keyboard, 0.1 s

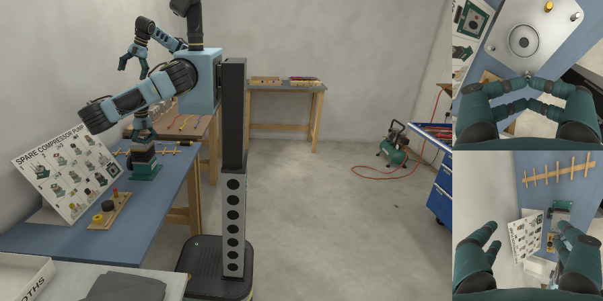R -450 192 1319, -39 92 -6, 92 38 -13, 93, tips 18 -55 131, 19 55 131, -19 55 131, -19 -55 131. L -372 483 1121, 0 100 0, 87 0 50, 0, tips 19 8 109, 19 -8 109, -19 -6 108, -19 7 108. Base. Camera 667, 0 42 91, 100 0 0

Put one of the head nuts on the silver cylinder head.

L> f2 x1
